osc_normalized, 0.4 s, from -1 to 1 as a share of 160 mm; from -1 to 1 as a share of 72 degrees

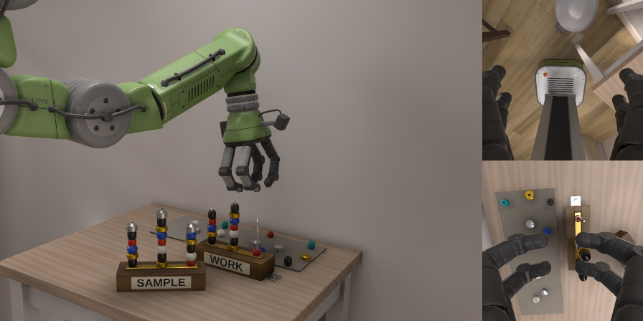R 284 -582 967, -13 -14 -98, -73 69 0, 27, tips 18 -22 131, 18 21 131, -18 22 131, -18 -22 131. L 459 -10 987, 0 0 -100, 0 -100 0, 126, tips 18 74 147, 18 -74 147, -18 -74 147, -18 74 147. Base. Camera -658 -377 1253, 96 -18 -23, -18 -98 3

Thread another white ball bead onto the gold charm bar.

[0.476, 0.108, -0.316, -0.036, 0.037, -0.035, 0.58, 0.000, 0.000, 0.000, 0.000, 0.000, 0.000, 0.000, 0.000, 0.000, 0.000, 0.000, 0.000, 0.002, 0.000, -0.001, 0.000, 0.000, 0.000, -1.00, 0.000, 0.000, 0.000, 0.000, 0.000, 0.000, 0.000, 0.000, 0.000, 0.000, 0.000, 0.000, 0.000, 0.000, 0.000]
